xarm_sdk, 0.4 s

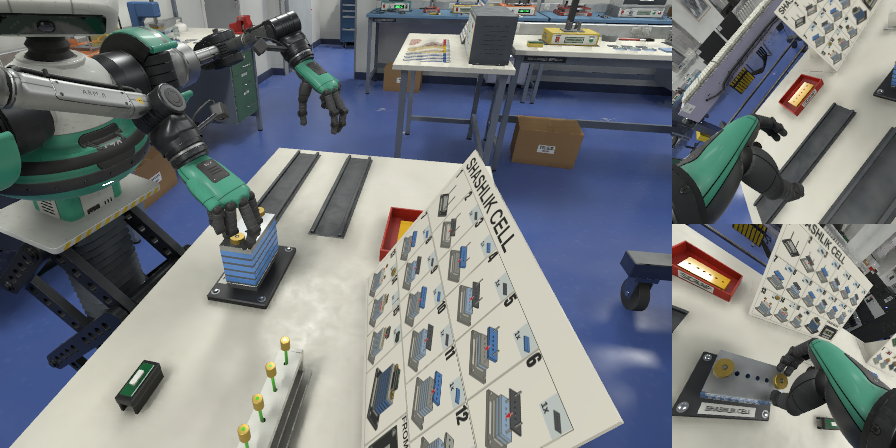R 428 -64 120, -1 0 -100, 99 -16 -1, 29, tips 15 25 125, 24 69 126, 6 69 126, -10 41 63, -22 39 58. L 415 322 182, 0 -1 -100, -98 21 0, 77, tips 15 -1 124, 24 -93 125, 7 -93 126, -10 -40 66, -22 -39 59. Base. Camera 777 -516 496, -30 78 -54, 93 36 0
right.set_servo_cartesian([427.7, -64.1, 119.7, -179.7, 0.3, 80.7])
right.set_gripper_position(259)
right.move_thumb(15.4, 24.9, 124.8)
right.move_index(23.7, 69.1, 125.9)
right.move_middle(6.2, 69.2, 125.8)
right.move_ring(-9.8, 41.1, 62.9)
right.move_little(-21.6, 39.3, 57.8)
left.set_servo_cartesian([414.7, 321.9, 182.2, 179.9, -0.4, -102.1])
left.set_gripper_position(679)
left.move_thumb(14.9, -0.9, 124.4)
left.move_index(24.1, -92.5, 125.3)
left.move_middle(6.7, -92.6, 125.6)
left.move_ring(-9.8, -40.5, 65.6)
left.move_little(-21.6, -38.8, 59.4)
base.move(0.0, 0.0, 0.0)

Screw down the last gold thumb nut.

right.set_servo_cartesian([427.6, -65.3, 119.9, -179.8, 0.0, 126.8])
right.set_gripper_position(263)
right.move_thumb(15.7, 24.6, 124.7)
right.move_index(24.2, 69.3, 125.9)
right.move_middle(6.2, 69.0, 125.7)
right.move_ring(-9.8, 41.1, 64.9)
right.move_little(-21.3, 39.2, 58.9)
left.set_servo_cartesian([414.6, 321.6, 182.4, 179.9, -0.3, -102.1])
left.set_gripper_position(681)
left.move_thumb(15.0, -0.3, 124.4)
left.move_index(24.1, -92.7, 125.3)
left.move_middle(6.7, -92.8, 125.6)
left.move_ring(-9.9, -40.8, 64.9)
left.move_little(-21.4, -38.8, 59.4)
base.move(0.1, -0.1, 0.0)
